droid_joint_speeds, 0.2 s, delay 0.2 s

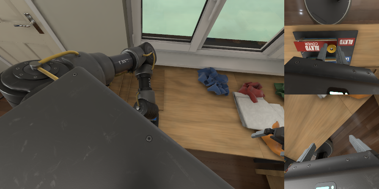R joints 91 45 -111 96 -70 -1 141, 517 -357 930, 0 0 -100, 0 -100 0, 110. L joints 67 9 -135 134 -69 -49 54, 200 178 798, 0 0 -100, -33 95 0, 29. Torso joints 814. Head 40 60. Camera 101 43 1493, 38 32 -87, 64 -77 0

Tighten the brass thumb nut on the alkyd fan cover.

[0.00, 0.01, 0.00, 0.01, 0.00, -0.01, 0.00, 0.00, -0.03, 0.00, 0.02, 0.00, -0.05, -0.03, -2.13, 0.83, 0.002, 0.00, 0.00]
